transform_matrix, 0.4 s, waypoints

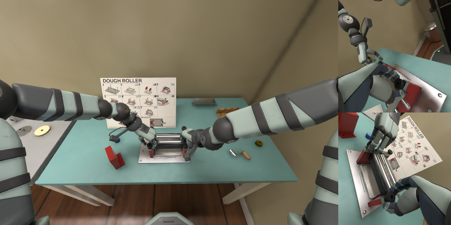R 422 -85 978, -1 0 -100, 91 42 -1, 28, tips 13 19 105, 21 60 106, 5 60 105, -8 35 49. L 427 82 978, 1 0 -100, 25 97 0, 27, tips 13 -20 104, 21 -60 106, 5 -60 105, -8 -35 50. Base. Camera 136 -2 1482, 70 -1 -72, -2 -100 0
right matrix: -0.422 0.907 -0.009 0.422 0.907 0.422 0.000 -0.085 0.004 -0.009 -1.000 0.978; gripper: 0.028; thumb: 0.013 0.019 0.105; index: 0.021 0.060 0.106; middle: 0.005 0.060 0.105; ring: -0.008 0.035 0.049
left matrix: -0.968 0.250 0.005 0.427 0.250 0.968 -0.002 0.082 -0.006 -0.001 -1.000 0.978; gripper: 0.027; thumb: 0.013 -0.020 0.104; index: 0.021 -0.060 0.106; middle: 0.005 -0.060 0.105; ring: -0.008 -0.035 0.050
base: 0.000 0.000 0.000

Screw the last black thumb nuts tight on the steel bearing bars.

right matrix: -0.960 0.281 0.001 0.422 0.281 0.960 -0.005 -0.083 -0.002 -0.005 -1.000 0.978; gripper: 0.027; index: 0.020 0.059 0.106; ring: -0.008 0.034 0.055
left matrix: -0.834 -0.552 0.005 0.425 -0.552 0.834 0.005 0.083 -0.007 0.002 -1.000 0.978; thumb: 0.013 -0.019 0.104; index: 0.021 -0.059 0.106; middle: 0.005 -0.059 0.106; ring: -0.008 -0.034 0.055
